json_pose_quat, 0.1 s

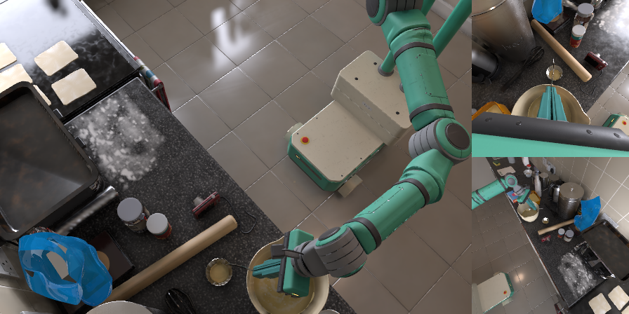R 799 280 166, 38 -31 -87, -78 -61 -13, 1. Camera 919 332 1108, -27 -31 -91, -76 66 0
{"arm": {"position": [0.799, 0.280, 0.166], "rotation": [0.051, 0.862, -0.439, 0.247], "gripper": 0.001}}

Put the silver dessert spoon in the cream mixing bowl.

{"arm": {"position": [0.788, 0.297, 0.156], "rotation": [0.104, 0.845, -0.425, 0.309], "gripper": 0.000}}
